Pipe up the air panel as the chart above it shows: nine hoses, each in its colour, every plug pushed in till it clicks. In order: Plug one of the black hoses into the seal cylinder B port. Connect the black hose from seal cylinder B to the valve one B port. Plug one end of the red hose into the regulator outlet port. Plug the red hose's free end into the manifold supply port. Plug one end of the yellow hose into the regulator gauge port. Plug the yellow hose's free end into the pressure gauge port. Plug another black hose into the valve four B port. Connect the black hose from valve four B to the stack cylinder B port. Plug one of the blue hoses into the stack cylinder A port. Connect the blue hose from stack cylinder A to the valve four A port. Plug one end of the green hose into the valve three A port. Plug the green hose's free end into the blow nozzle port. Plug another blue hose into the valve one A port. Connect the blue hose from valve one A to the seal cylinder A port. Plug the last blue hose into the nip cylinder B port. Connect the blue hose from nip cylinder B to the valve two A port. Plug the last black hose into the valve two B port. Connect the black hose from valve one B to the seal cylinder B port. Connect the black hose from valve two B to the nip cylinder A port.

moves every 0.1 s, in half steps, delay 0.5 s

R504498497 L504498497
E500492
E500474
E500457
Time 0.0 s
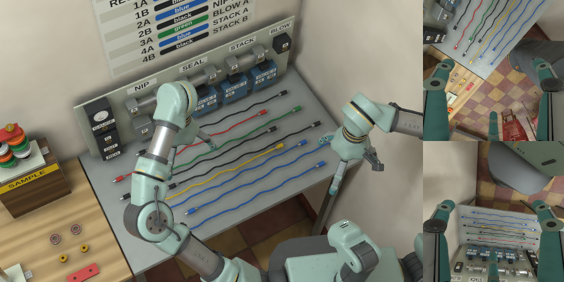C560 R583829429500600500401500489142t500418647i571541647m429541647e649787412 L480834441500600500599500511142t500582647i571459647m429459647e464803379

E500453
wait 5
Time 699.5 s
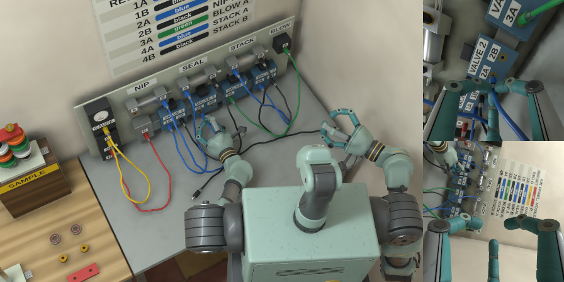C560 R581859479420500561517404523041t500471632i524514633m475514632e628894383 L493922521454505589574557535005t500511632i510494633m492495633e500891407

L496496504
hold
hold
hold
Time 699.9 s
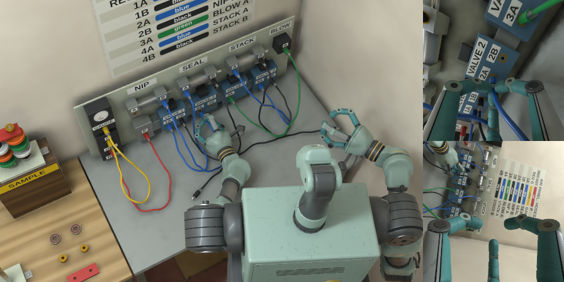C560 R581859479420500561517404523041t500471632i524514633m475514632e628894383 L492922523455505589574557535005t500511632i510494633m492495633e499891409

L494496506
L491496510
L487494515
L483494521
L481492525
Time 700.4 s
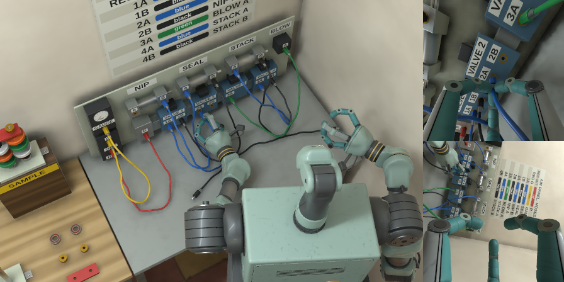C560 R581859479420500561517404523041t500471632i524514633m475514632e628894383 L492922523455505589574557535005t500511632i510494633m492495633e499891409

L479492527
L476490531
L474490533
hold
hold
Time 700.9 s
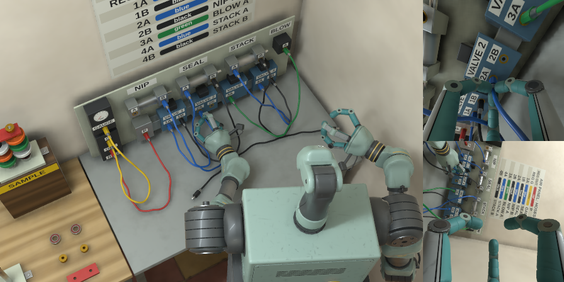C560 R581859479420500561517404522041t500471632i524514633m475514632e628894383 L491922524455505589575557535005t500511632i510494633m492495632e499890411

L483488525502500500500
hold
hold
hold
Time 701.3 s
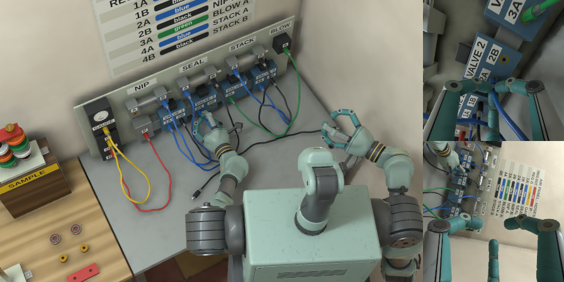C560 R581859479420500561517404522041t500471632i524514633m475514632e628895384 L490922526455505589575557534006t500511632i510494632m491495632e499889413

L491492510
L500496498
L502496496
L502496496t500484488i479513481m520511481
Lt500491493i486508488m512507488
L500496496t500505499i502499497m497498497
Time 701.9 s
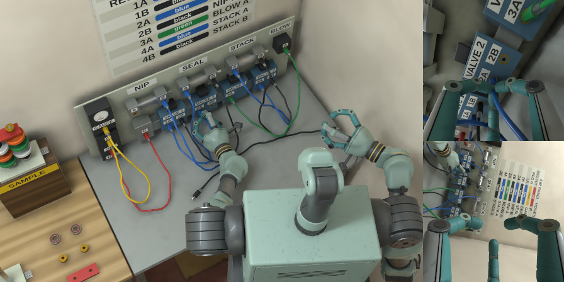C560 R581858479420500561517404522041t500471632i524514633m475514632e628895384 L490922526456505589575557534006t500511632i510494632m491495632e498889413

Lt500516501i514492500m485491500
Lt500519502i517491500m482490501
Li515492502m481490502
Lt500505500i507496501m487493501
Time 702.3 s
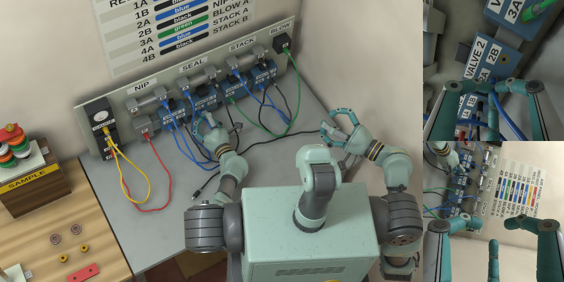C560 R581859480420500560517404523041t500471632i524514633m475514632e628894384 L490922526455505589575557534005t500511632i510494632m491495632e499890412

Lm491496500
Lt500499499
Lm497499500
Lm500500501
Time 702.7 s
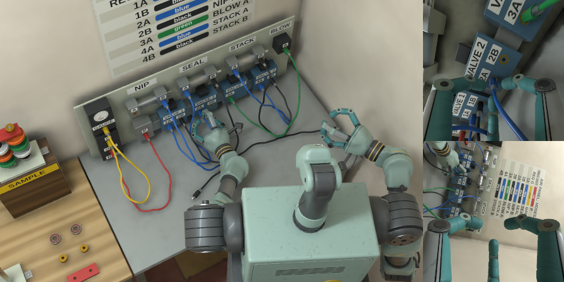C560 R581859479420500561517404523041t500471632i524514633m475514632e628894383 L490922525455505589575557534034t500527633i521488632m479487632e499890411

Lm501501501
Lm502502501
Lm503502500
L500498496m503502500
L502496492m503502500
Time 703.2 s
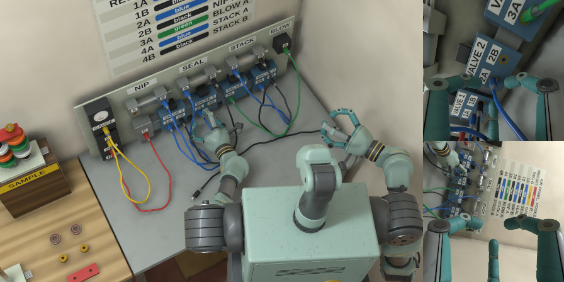C560 R581859479420500561517404523041t500471632i524514633m475514632e628894383 L491922525455504589575557534046t500529633i525485632m470483633e499890411

L505496486m503501499
L511492475
L520486463498502498500
L530472454498504498500
L537456446496508498500e512524425
L541438444496512498500e512524419
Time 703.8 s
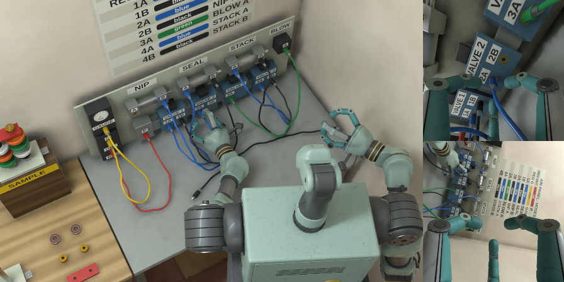C560 R581859479420500561517404523041t500471632i524514633m475514632e628894383 L491922525455504589575557534043t500529633i525485632m473485633e499890411

L543428442498516498500
L543420446500520498500m500500501e500516422
L543416448504524500500e484514431
L541412450508528502500e459510444
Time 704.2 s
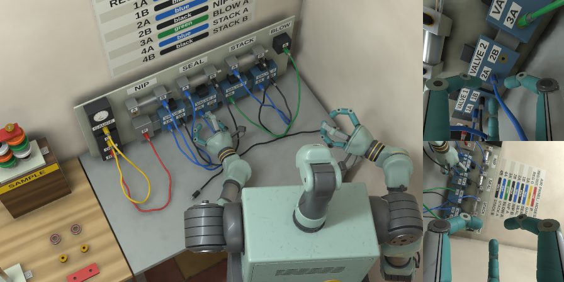C560 R581859480420500560517404523041t500471632i524514633m475514632e628894383 L493921521456506590575557533041t500529633i525485632m476486632e500892405

L541412452510530503500e440506453
L538414454514532503500
L538416456516534503500
L538420460518538505500
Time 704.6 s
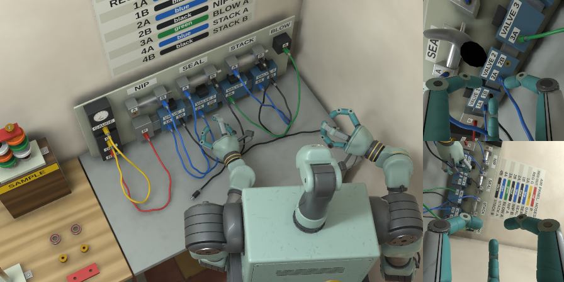C560 R581859479420500560517404523041t500471632i524514633m475514632e628894383 L501911512463508593578556526042t500529633i525485632m476486632e502896391

L540424464520542505500
L542430468522544505500
L544434470524546505500
L546438470524546505500
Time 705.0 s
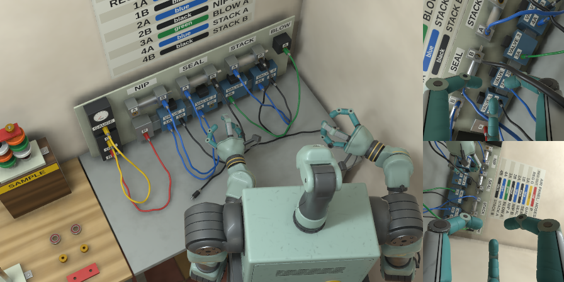C560 R581859479420500560517404523041t500471632i524514633m475514632e628894383 L508897505478504597581556516041t500529632i525485632m475486633e495897382

L548440468522546505500t500502500
L544450468518540505500t500504500
L531462474512530503500e468492504
L517478489508518502500t500501500e486496505
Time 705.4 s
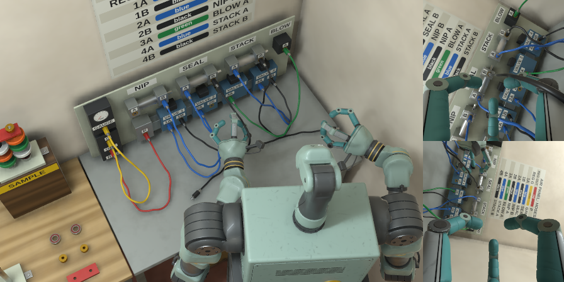C560 R581859480420500560517404523041t500471632i524514633m475514632e628894383 L515885500499494600582557504041t500528632i525485632m475486633e482896379

Lt500499500
L500496502
hold
hold
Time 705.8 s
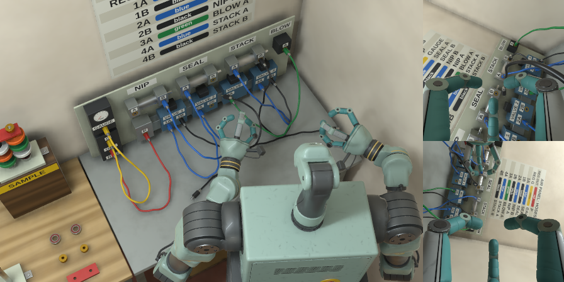C560 R580859480420501561517404523041t500471632i524514633m475514632e628894383 L522876496523482596580560492041t500528632i525485632m475486633e471894380

hold
hold
hold
L497498490498504498500
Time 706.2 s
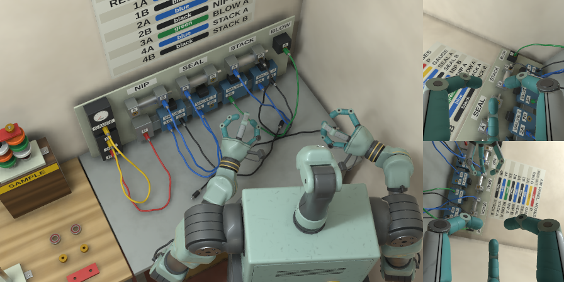C560 R581859479420500561517404523041t500471632i524514633m475514632e628894383 L525873494531479593578561488042t500529632i525485632m475486633e469893380

L491498480496510498500
L484498459492520496500
L477498441490530493500
L470498424487538489500
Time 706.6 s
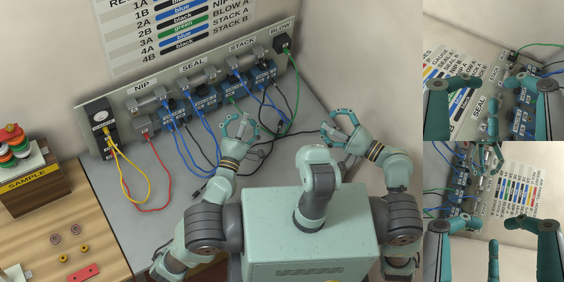C560 R581859479420500561517404523041t500471632i524514633m475514632e628894383 L524873494531479593578561488041t500529632i525485632m475486633e469893380

L466498416485544487500
L465498410483546487500
L465500410483548489500e458472424
R502504500498502498500 L465508410484546493500e461470432
